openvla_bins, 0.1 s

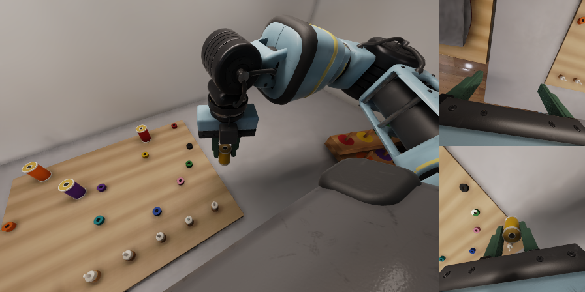R 13 13 397, -1 64 77, 100 -4 5, 31. L -544 265 87, 0 64 77, 87 -38 32, 110. Base. Head -30 50. Camera 417, 0 -64 -77

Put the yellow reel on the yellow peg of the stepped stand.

146 123 129 128 129 129 1 128 128 128 128 128 128 255 128 128 128 128 128
